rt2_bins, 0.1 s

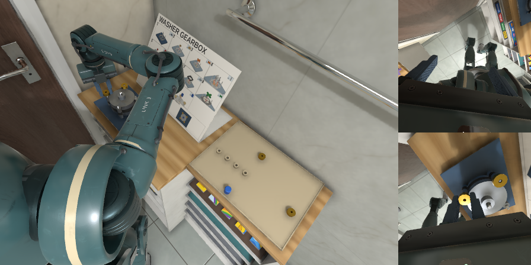R 523 -54 95, -1 0 -100, 45 -89 -1, 23. L 241 243 453, 0 0 -100, 0 -100 0, 110. Base. Camera -56 -344 679, 57 -7 -82, -2 -100 8

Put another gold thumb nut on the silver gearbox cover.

0 128 128 127 128 128 128 225 128 128 128 128 128 128 0 128 128 128
